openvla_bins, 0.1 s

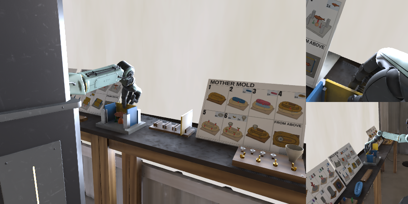R -146 15 1185, -29 86 43, 52 -24 82, 8, tips 19 41 148, 31 68 150, 8 68 150, -13 52 68. Base. Camera 402, 1 -97 -23

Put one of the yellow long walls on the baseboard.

128 123 126 128 129 128 50 128 128 128 128 128 128 128 128 128 128 128 129 128 128 128
